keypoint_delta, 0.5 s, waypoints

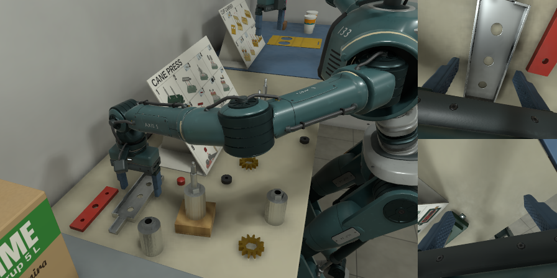R 223 317 1243, 0 100 0, 77 1 64, 110. L -184 545 617, 1 100 0, -95 1 32, 86. Base. Camera 570, -1 55 84, 100 2 0

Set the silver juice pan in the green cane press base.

R500500500 L501510499535499487460501513 B499500500
